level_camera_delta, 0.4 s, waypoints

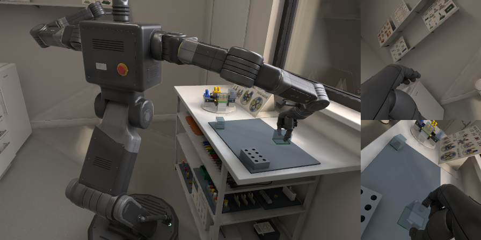R 425 423 827, 0 100 0, -7 0 100, 20, tips 16 22 124, 15 71 125, 7 44 67, -10 40 60, -21 40 54. L -530 94 1543, -30 82 49, 43 57 -70, 96, tips 15 12 123, 21 -106 124, 4 -106 125, -13 -107 122, -28 -104 102. Base. Camera 1367, 2 41 91, 100 -4 0

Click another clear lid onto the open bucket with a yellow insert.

R470440620500500500485t502525493i504476492m500500497r500500499l500501498 L499500501500500500500 B500499501
